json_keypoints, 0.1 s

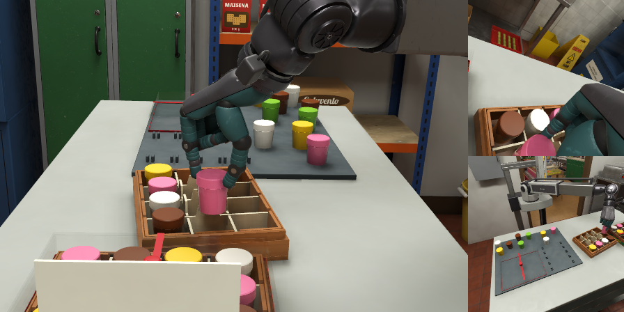R 742 346 986, 0 0 -100, 80 -60 0, 16, tips 15 20 121, 15 68 123, 7 33 70, -8 28 65, -16 31 57. Base. Camera 753 1011 1240, -6 -94 -33, -100 5 3
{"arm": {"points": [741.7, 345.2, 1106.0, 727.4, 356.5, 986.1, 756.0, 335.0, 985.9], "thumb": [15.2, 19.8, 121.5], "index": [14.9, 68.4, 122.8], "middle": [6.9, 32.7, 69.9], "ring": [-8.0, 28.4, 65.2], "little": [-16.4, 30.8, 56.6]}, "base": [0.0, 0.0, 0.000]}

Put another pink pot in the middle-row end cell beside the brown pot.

{"arm": {"points": [741.6, 344.8, 1082.6, 733.6, 351.5, 962.7, 749.7, 339.4, 962.6], "thumb": [17.4, 41.1, 115.6], "index": [17.9, 47.2, 117.7], "middle": [6.9, 32.9, 69.6], "ring": [-8.2, 28.4, 63.3], "little": [-15.7, 30.9, 57.5]}}
